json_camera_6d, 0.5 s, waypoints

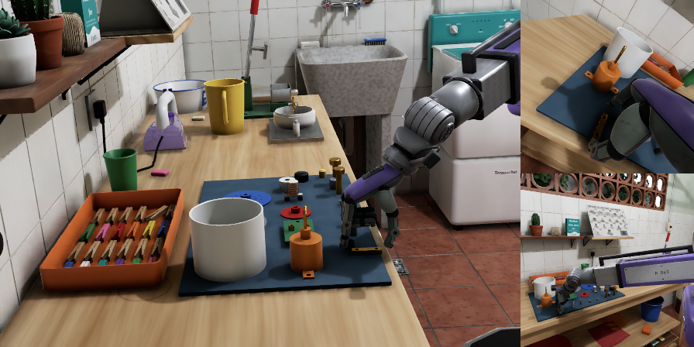R 182 116 1133, 3 99 15, -100 3 3, 37, tips 15 9 122, 15 85 123, 6 36 87, -9 31 78, -18 32 70. Base. Camera 513, -6 -95 -32
{"arm": {"position": [0.182, 0.116, 1.133], "rotation": [-0.021, 0.152, -0.988, -0.999, 0.031, 0.026], "gripper": 0.037, "thumb": [0.015, 0.009, 0.122], "index": [0.015, 0.085, 0.123], "middle": [0.006, 0.036, 0.087], "ring": [-0.009, 0.031, 0.078], "little": [-0.018, 0.032, 0.070]}, "base": [0.000, 0.000, 0.000]}

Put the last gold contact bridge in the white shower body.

{"arm": {"position": [0.183, 0.129, 1.138], "rotation": [-0.021, 0.153, -0.988, -0.999, 0.031, 0.026], "gripper": 0.037, "thumb": [0.015, 0.008, 0.122], "index": [0.015, 0.086, 0.122], "middle": [0.006, 0.036, 0.086], "ring": [-0.009, 0.031, 0.078], "little": [-0.018, 0.033, 0.070]}, "base": [0.000, 0.000, 0.000]}
